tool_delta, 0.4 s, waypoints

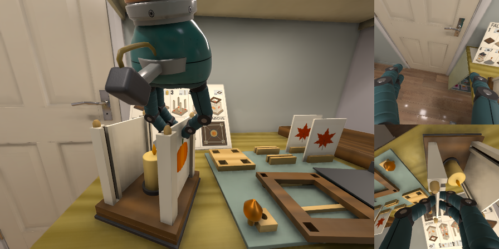R -11 62 207, 7 87 50, -96 -7 25, 0, tips 0 -8 145, 12 7 146, -12 7 146. L -472 -102 117, -15 64 75, 98 -1 21, 126, tips 0 75 145, 12 -74 147, -12 -74 147. Base. Head 0 14. Camera 214, 0 24 97, 100 0 0

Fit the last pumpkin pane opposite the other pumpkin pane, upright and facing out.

R503500505t500505498i500496498m500496498 L500500500 B500500500
